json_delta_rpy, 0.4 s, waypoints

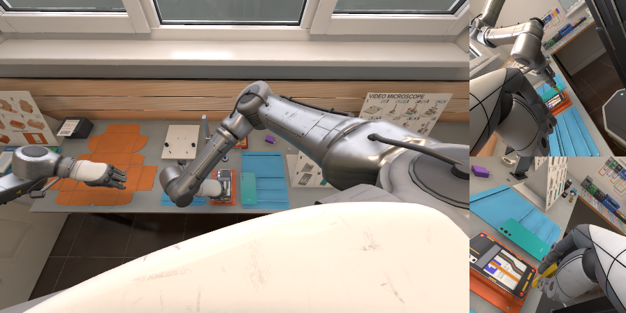R 363 -13 123, 0 -3 -100, -27 -96 3, 4, tips 17 42 133, 26 62 135, 7 62 135, -11 36 73. L 452 302 240, -9 -29 -95, 30 91 -30, 0, tips 23 -48 87, 19 -50 134, 6 -47 80, -11 -44 71. Base. Head -18 60. Camera 119 -17 838, 47 -16 -87, -31 -95 0

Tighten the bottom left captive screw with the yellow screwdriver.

{"right": {"position": {"x": -0.8, "y": 0.1, "z": 0.2}, "rotation": {"roll": -0.2, "pitch": -0.2, "yaw": 1.9}, "grip": 0.00, "thumb": {"thumb_x": 3.5, "thumb_y": 18.2, "thumb_z": -7.3}, "index": {"index_x": -1.7, "index_y": -9.7, "index_z": -3.3}, "middle": {"middle_x": -0.5, "middle_y": -9.8, "middle_z": -4.6}, "ring": {"ring_x": 0.0, "ring_y": -0.1, "ring_z": 0.0}}, "left": {"position": {"x": 0.2, "y": -0.2, "z": 0.0}, "thumb": {"thumb_x": 0.5, "thumb_y": -0.1, "thumb_z": 0.0}, "index": {"index_x": -1.1, "index_y": -0.9, "index_z": 0.3}, "middle": {"middle_x": 0.0, "middle_y": 0.0, "middle_z": -0.1}, "ring": {"ring_x": 0.0, "ring_y": 0.0, "ring_z": -0.1}}, "head": {"pan": 0.1, "tilt": 0.0}}
